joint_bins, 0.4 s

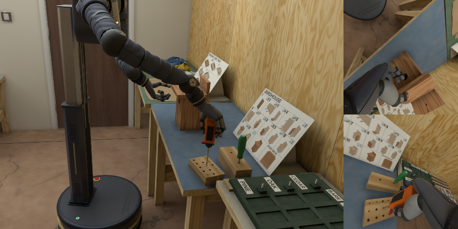R joints 58 59 -87 75 48 -32 49, 598 -434 198, 1 0 -100, 99 -16 1, 36, tips 15 22 124, 21 72 125, 5 73 125, -13 72 121, -28 88 110. L joints 5 7 -70 99 -46 -88 -97, 396 17 209, 97 25 0, 0 -1 100, 34, tips 15 -22 124, 24 -71 125, 6 -71 125, -10 -40 66, -22 -39 59. Torso joints 937. Base. Camera 468 -1525 723, -3 92 -39, 100 5 6

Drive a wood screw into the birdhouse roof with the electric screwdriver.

134 136 131 142 131 118 126 56 128 128 128 128 128 128 128 128 128 128 128 128 128 128 128 127 129 128 129 127 128 128 90 128 128 128 128 128 128 128 128 128 128 128 128 128 128 128 128 128 128 128
